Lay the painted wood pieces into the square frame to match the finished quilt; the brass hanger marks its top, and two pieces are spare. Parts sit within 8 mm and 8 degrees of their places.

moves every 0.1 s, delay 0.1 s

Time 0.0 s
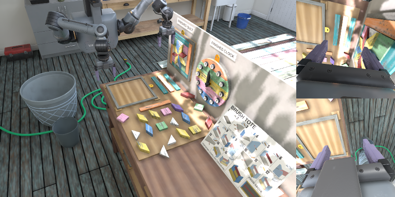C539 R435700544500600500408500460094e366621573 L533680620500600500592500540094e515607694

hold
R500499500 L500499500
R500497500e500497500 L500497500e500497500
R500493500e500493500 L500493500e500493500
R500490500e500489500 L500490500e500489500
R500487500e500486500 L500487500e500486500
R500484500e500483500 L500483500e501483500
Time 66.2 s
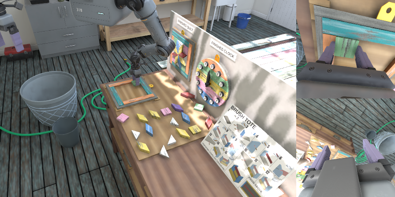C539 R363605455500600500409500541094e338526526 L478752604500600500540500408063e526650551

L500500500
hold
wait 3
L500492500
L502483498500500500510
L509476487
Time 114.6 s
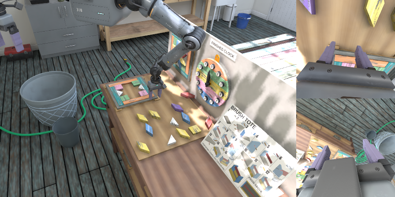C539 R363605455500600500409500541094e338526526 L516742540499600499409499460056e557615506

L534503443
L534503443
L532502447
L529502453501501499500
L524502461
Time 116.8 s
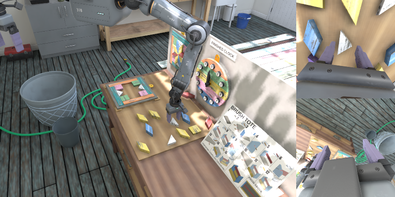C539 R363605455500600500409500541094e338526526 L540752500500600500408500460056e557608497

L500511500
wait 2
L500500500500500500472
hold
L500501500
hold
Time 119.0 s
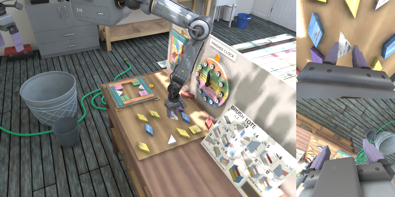C539 R363605455500600500409500541094e338526526 L535740507500600500411500455039e561599498

L458497552500474500500
L456501554500470500500
L456501554500470500500
L456501554500470501500
L457501553500470501500e486540523
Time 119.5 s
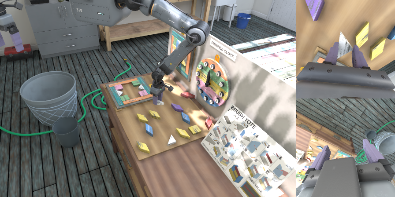C539 R363605455500600500409500541094e338526526 L511739536500600500445500417039e557615506

L457501554500470500500
L457501553500471500500
L457501554500471500500
L457501553500470500500
L457501553500470500500
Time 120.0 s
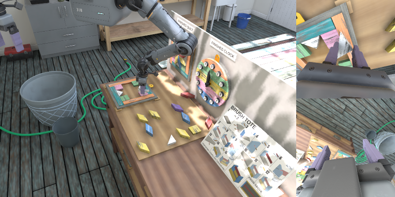C539 R363605455500600500409500541094e338526526 L487739566500600500499500400039e546637527

L457501552499472500500e462531551
L460502549499479500500e460526547
L463504544500486500500e462518543
L471509535500493500500e469512534
L478513526500498500500e475508524
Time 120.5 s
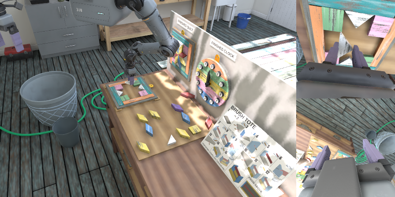C539 R363605456500600500409500541094e338526526 L466741593500600500539500408039e526650552

L488514515
L495512506
L499507501501500500500
hold
hold
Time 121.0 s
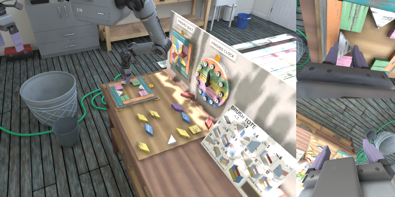C539 R363605455500600500409500541094e338526526 L461747598500600500540500408039e522651556

hold
L500503501
L500506501
L500507501
L501508500
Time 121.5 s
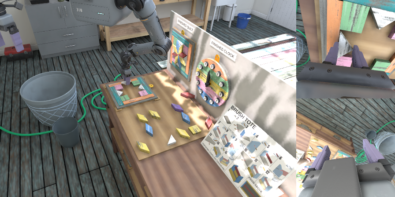C539 R363605455500600500409500541094e338526526 L461748598500600500540500408039e521651557

L500509501
L499508502500499500510
L499505502500500500507
hold
hold
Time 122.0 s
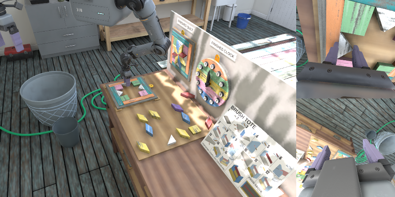C539 R363605455500600500409500541094e338526526 L461752599500600500540500408049e520651558

hold
hold
hold
hold
L500492500
L501483498500500500510
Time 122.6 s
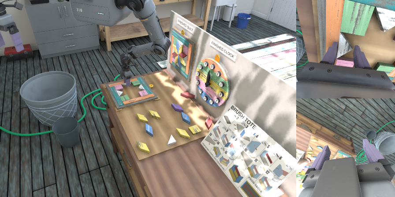C539 R363605455500600500409500541094e338526526 L461751599500600500540500408046e520651558

L508475487500501500500
L516473471500504500500
L525482455500512500500e530493456
L531493444499521500500
L534499438499530500500
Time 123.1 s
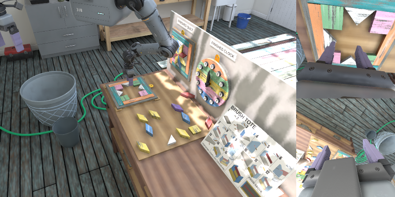C539 R362605455500600500409500541094e338526526 L471740581500600500523500403056e534647540

L535502438500535500500
L534503438500536500500
L534502438500536500500
L534502439500536500500
L534502440501536500500
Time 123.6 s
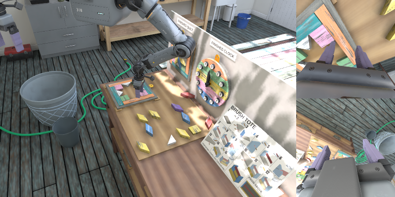C539 R363605455500600500409500541094e338526526 L490741546500600499456499410056e550629512

L534502440501537500500
L534502439500537500500
L534502440500536500500
L534502440500536500500
L534502440500536500500
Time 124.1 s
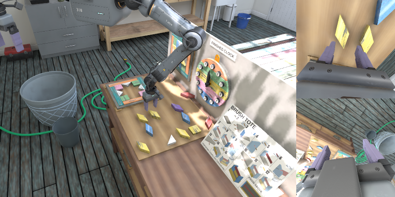C539 R363605455500600500409500541094e338526526 L511742509500600500406499467056e555611498

L534502440500536500500
L533502439500536499500
L533502439500535499500
L532502443500529500500
L530502448500521500500e494497489
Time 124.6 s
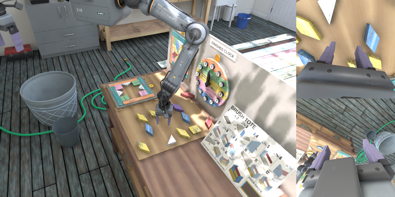C539 R363605455500600500409500541094e338526526 L527743480500600500403500524056e555604492

L524501457500512500500
L518501464500506500500
L514501477
L507501486
L503501493
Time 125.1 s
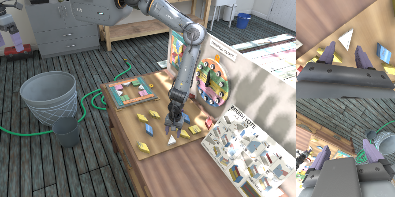C539 R363605455500600500409500541094e338526526 L536744462500600500407500536056e553605488

hold
hold
hold
L501507501
L501515501
L499519501
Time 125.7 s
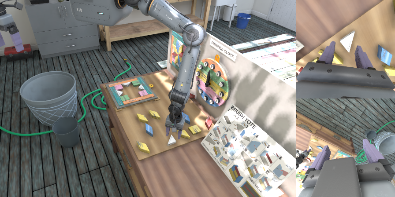C539 R363605455500600500409500541094e338526526 L537746462500600500407500536056e551608488

L499520500
L500516500
L500510500
L500505500
L500502500
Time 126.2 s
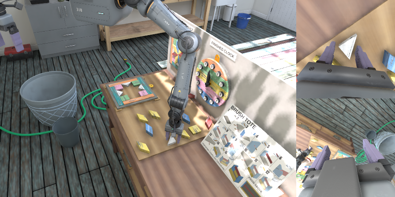C539 R363605455500600500409500541094e338526526 L537754462500600500407500536056e547615488

L500500500
L500499500500500500472
L500500500
hold
hold
hold
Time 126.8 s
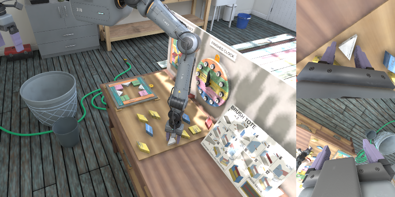C539 R363605455500600500409500541094e338526526 L536755462500600500407500536039e547615488

hold
hold
hold
L500494500
L500487501
L499476502
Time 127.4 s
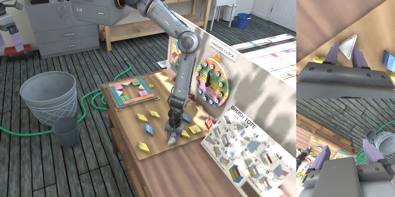C539 R363605455500600500409500541094e338526526 L537752462500600500407500536039e549612488

L495469508500499500500
L486469523500492500500
L476476539500483500500
L470487550500471500500
L468496553500460500500
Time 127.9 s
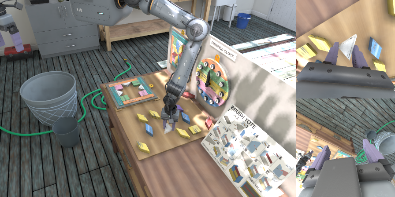C539 R363605455500600500409500541094e338526526 L525738481501600500400501502039e557600492

L467501554500456500500
L467502554500455501500
L467501554500455501500
L468501554501455500500
L467501553500456500500e494523508
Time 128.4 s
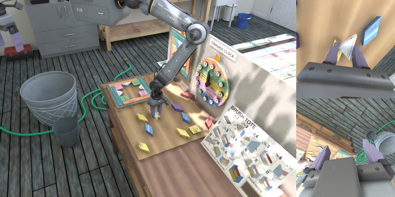C539 R363605455500600500409500541094e338526526 L509739508500600500427500432039e556608496

L467501553500456500500
L468501554500455500500
L469501554500455500500
L468501554500456500500
L467501553500458500500
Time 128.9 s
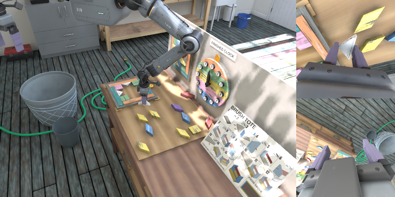C539 R363605455500600500409500541094e338526526 L492739538500600500503500400039e552624507

L469502552500466500500
L472505548500477500500
L477510538499489501500
L483513527e479523515
L490514515500500500500
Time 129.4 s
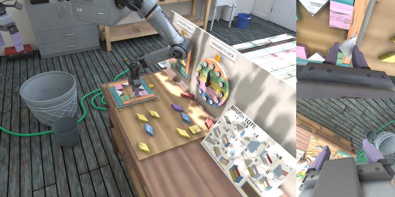C539 R363605456500600500409500541094e338526526 L478743561500600500540500408039e542640523

L496512506
L500507502
hold
hold
hold
L500502500
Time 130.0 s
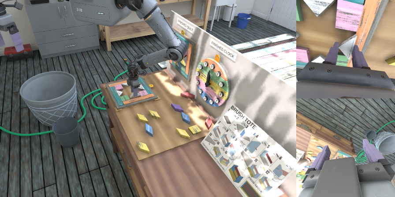C539 R363605455500600500409500541094e338526526 L477747563500600500540500408039e540642524

L499505500
L499507500
L500508500
L501509499
L501508498500500500510
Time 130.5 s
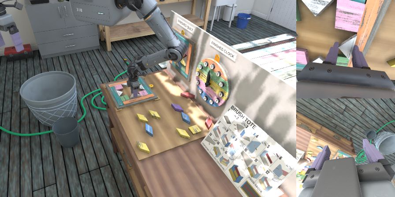C539 R363605455500600500409500541094e338526526 L477750563500600500540500408039e538643525

L500505498500500500507
hold
hold
hold
L500500500
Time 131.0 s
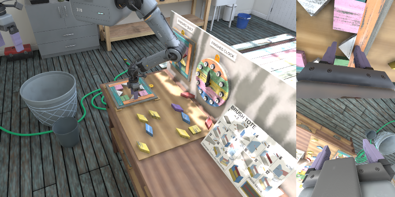C539 R363605455500600500409500541094e338526526 L477752562500600500540500408046e538644525

hold
hold
L500493500
L501484498500500500510
L509477489500502500500
L518474477500506500500
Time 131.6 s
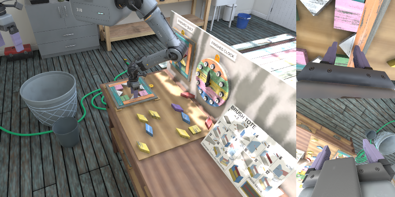C539 R362605456500600500409500541094e338526526 L477747561500600500539500408046e542641523

L529482463500516500500
L537493453500527500500
L541500448500532500500e518463463
L541502449500532500500
L538503452500530500500
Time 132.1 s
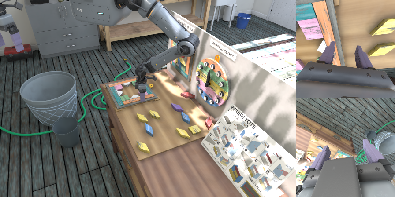C539 R363605455500600500409500541094e338526526 L495741538500600500498500400056e553621505

L535503457500526500500
L528502464500517500500
L522502472500509500500
L515501481
L509501488
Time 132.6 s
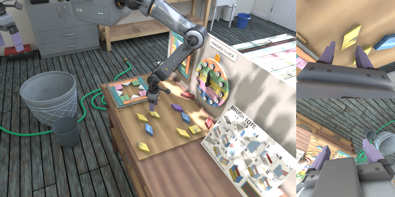C539 R363605455500600500409500541094e338526526 L511742518500600500464500407056e556610499

L504501494
hold
L500500500
hold
L500501501
L499507501500501500500
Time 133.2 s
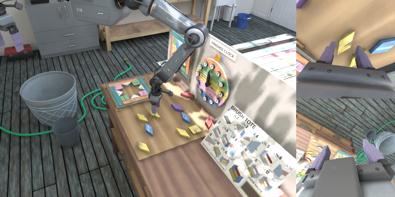C539 R363605455500600500409500541094e338526526 L513743516500600500464500407056e557610499

L499514501
L500519500
L500520500500500499500
L500516500
L500510500
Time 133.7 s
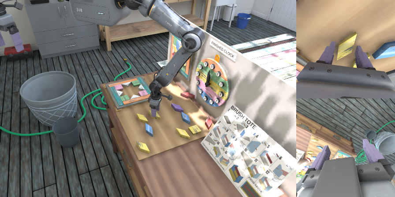C539 R362605456500600500409500541094e338526526 L512752516500600500463500407056e553617500

L501505500
hold
hold
L500500500500500500472
hold
hold
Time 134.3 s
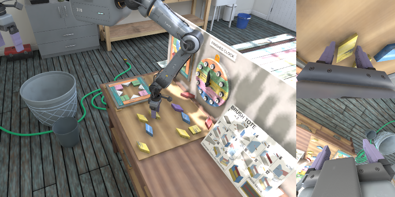C539 R363605455500600500409500541094e338526526 L513753516500600500463500407052e553618500

hold
hold
hold
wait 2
L500494500
L500486500
